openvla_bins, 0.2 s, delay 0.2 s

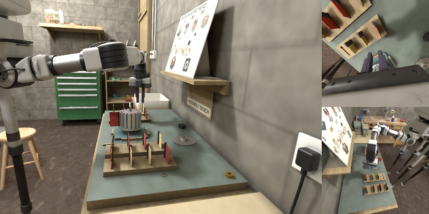R -111 -35 1041, -3 97 23, 99 6 -12, 17. Base. Camera 377, 3 -97 -24

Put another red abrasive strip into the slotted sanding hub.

132 135 138 129 114 125 39 128 128 128
